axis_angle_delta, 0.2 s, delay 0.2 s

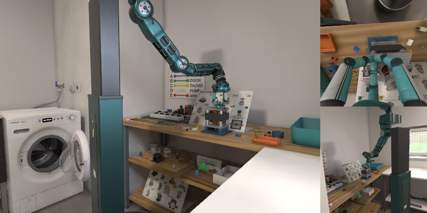R 554 -116 172, 1 0 -100, 25 97 0, 3, tips 0 -10 151, 9 5 151, -8 5 152. Base. Camera -371 -970 296, 50 86 -10, 86 -50 0

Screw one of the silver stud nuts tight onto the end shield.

position: 0.0 0.0 0.1; rotation: 0.02 0.02 -1.00 18.3; gripper: 2.5; thumb: 0.0 2.3 -1.5; index: -2.9 -1.7 -2.4; middle: 3.0 -1.8 -2.6
base: 0.0 0.0 0.0
